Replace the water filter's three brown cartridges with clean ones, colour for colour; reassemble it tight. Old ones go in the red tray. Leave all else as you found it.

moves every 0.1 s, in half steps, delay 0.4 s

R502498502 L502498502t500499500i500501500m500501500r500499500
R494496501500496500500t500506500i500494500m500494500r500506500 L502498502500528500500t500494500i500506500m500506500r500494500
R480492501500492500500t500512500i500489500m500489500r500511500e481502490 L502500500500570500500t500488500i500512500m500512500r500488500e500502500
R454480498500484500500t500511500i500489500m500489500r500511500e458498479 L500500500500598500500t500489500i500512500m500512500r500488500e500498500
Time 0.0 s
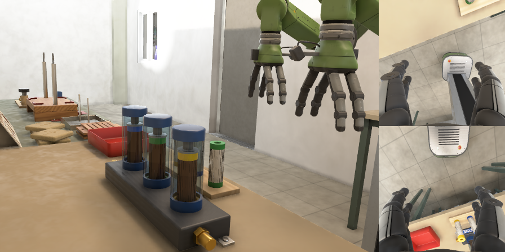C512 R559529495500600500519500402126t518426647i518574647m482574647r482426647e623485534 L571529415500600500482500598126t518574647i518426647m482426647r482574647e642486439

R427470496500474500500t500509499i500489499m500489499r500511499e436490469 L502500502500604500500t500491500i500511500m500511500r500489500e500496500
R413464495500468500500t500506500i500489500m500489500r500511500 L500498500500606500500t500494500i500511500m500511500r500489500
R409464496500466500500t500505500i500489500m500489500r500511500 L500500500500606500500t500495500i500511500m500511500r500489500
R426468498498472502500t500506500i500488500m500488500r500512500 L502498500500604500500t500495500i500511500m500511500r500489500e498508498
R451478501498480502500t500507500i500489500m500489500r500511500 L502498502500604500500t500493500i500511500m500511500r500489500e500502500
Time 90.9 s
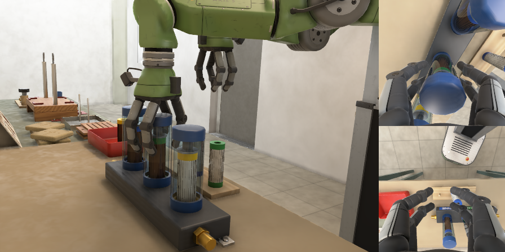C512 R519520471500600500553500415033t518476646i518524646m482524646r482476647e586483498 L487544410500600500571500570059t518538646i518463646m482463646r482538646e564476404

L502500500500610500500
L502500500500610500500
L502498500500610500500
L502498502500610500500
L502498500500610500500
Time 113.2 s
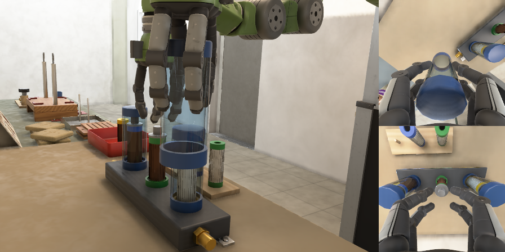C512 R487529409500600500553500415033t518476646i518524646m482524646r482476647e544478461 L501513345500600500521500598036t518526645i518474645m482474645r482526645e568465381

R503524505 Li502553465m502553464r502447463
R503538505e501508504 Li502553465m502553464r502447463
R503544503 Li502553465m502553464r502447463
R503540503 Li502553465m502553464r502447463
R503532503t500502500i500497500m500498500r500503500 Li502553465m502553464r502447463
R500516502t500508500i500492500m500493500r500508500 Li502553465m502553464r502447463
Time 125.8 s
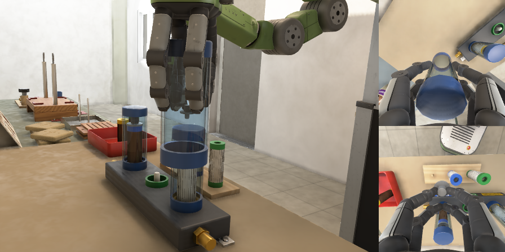C512 R501531445500600501553501415012t518487646i518515647m482507644r482495644e565487484 L501513345500600500521500598036t518526645i518474645m482474645r482526645e568465381

R521498473 Li503553464m503553463r503447462
R508498490 Li503553464m503553463r503447462
Li503553464m503553463r503447462
Li503553464m503553463r503447462
Li503553464m503553463r503447462
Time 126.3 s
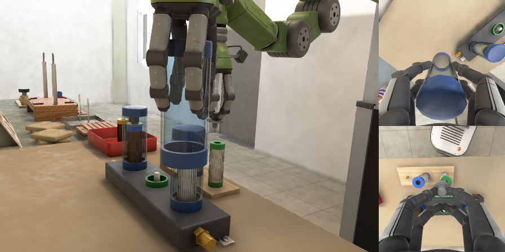C512 R515531426500600501553501415012t518487646i518515647m482507644r482495644e567488479 L501513345500600500521500598036t518526645i518474645m482474645r482526645e568465381

Li503553464m503553463r503447462
Li503553464m503553463r503447462
R501498504 Li503553464m503553463r503447462
Li503553464m503553463r503447462
Li503553464m503553463r503447462
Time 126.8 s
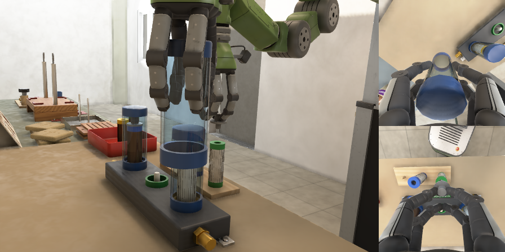C512 R515531425500600500553500415012t518487646i518515647m482507644r482495644e567489479 L501513345500600500521500598036t518526645i518474645m482474645r482526645e568465381

Li503553464m503553463r503447462
Li503553464m503553463r503447462
R503502503 Li503553464m503553463r503447462
R503512503 Li503553464m503553463r503447462
R503524503 Li504553464m503553463r503447462
R503528503 Li504553464m503553463r503447462
R503528503 Li504553464m503553463r503447462
R503526503 Li504553464m504553463r503447462
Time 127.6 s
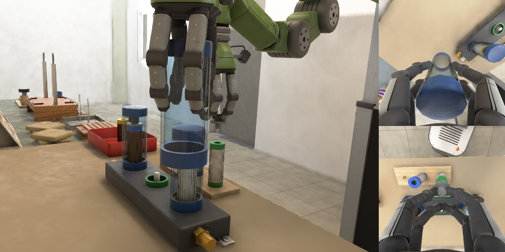C512 R515532426500600500553500415012t518487646i518515647m482507644r482495644e567489479 L501513345500600500521500598036t518526645i518474645m482474645r482526645e568465381

R503524503 Li504553464m504553463r503447462
R501520504 Li504553464m504553463r503447462
R502516502 Li504553464m504553463r503447462
R502510502 Li504553464m504553463r503447462
Li504553464m504553463r503447462
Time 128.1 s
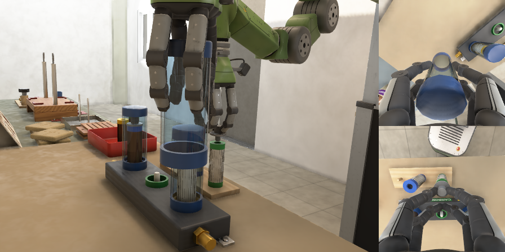C512 R515540426500600500553500415012t518487646i518515647m482507644r482495644e568493480 L501513345500600500521500598036t518526645i518474645m482474645r482526645e568465381

Li504553464m504553463r503447462
Li504553464m504553463r503447462
Rt500509497i500487495m500493497r500507497 Li504553464m504553463r503447462
R500498502t500503499i500495499m500498499r500502499 Li504553464m504553463r503447462
R500496502t500499500i500501500m500501500r500499500 Li504553464m504553463r504447462
Rt500499500i500501500m500501500r500499500 Li504553464m504553463r504447462
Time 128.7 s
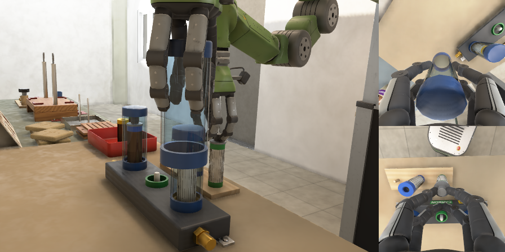C512 R515543426500600500553500415012t518486647i518515647m482507644r482495644e568494480 L501513345500600500521500598036t518526645i518474645m482474645r482526645e568465381

Rt500498500i500502500m500502500r500498500 Li504553464m504553463r504447462
Rt500498500i500502500m500502500r500498500 Li504553464m504553463r504447462
Rt500495499i500505499m500507500r500492500 Li504553464m504553463r504447462
Rt500492500i500507500m500512502r500486502 Li504553464m504553463r504447462
R503500503t500494500i500506500m500512502r500486502 Li504553464m504553463r504447462
R510502508m500509502r500490502 Li504553464m504553463r504447462
R517504513t500499500m500505501 Li504553464m504553463r504447462
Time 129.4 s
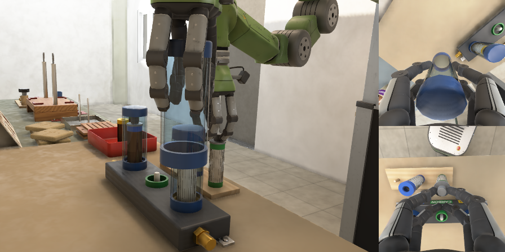C512 R515542426500600500553500415018t518483647i518518647m482509644r482492644e568494480 L501513345500600500521500598036t518526645i518474645m482474645r482526645e568465381

R519510512r500497501 Li504553464m504553463r504447462
R517520511m500502500 Lt499462481i504553464m504553464r504447462
R510522506r500499500 Li504553464m504553464r504447462
R505520503t500503500i500496500m500497500r500503500 Li504553464m504553463r504447462
R502514502t500509500i500491500m500491500r500509500 Li504553464m504553463r504447462
